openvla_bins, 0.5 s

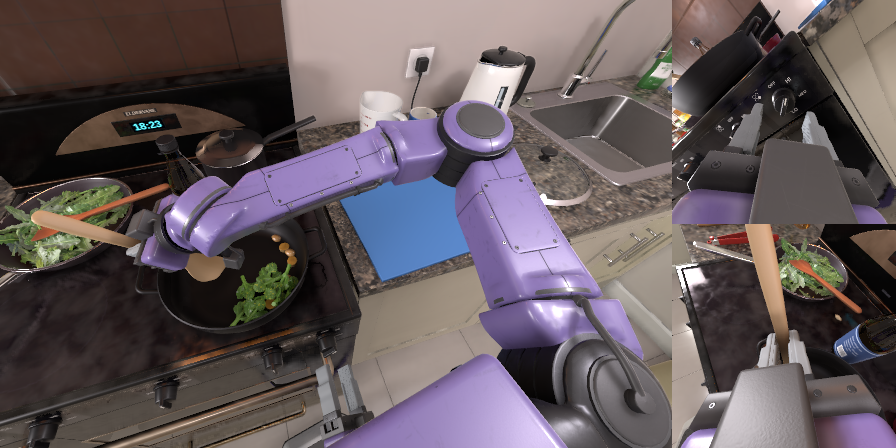R -309 33 455, -79 20 57, 6 -91 41, 16. L -1 284 542, -28 -73 62, 62 36 70, 56. Base. Head -26 50. Camera 1445, 0 -64 -77

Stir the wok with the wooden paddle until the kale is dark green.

158 184 109 124 120 84 0 128 128 128 128 128 128 152 128 128 128 128 128
